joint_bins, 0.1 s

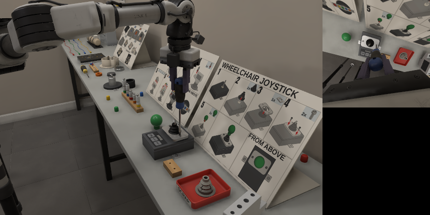R joints 86 109 -92 88 110 -89 161, 656 -364 231, 0 1 -100, 34 -94 -1, 31. Torso joints 654. Base. Camera 172 -988 541, 50 75 -43, 82 -57 -4

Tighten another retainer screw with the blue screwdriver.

129 127 130 129 127 128 96 52 128 128 128 128
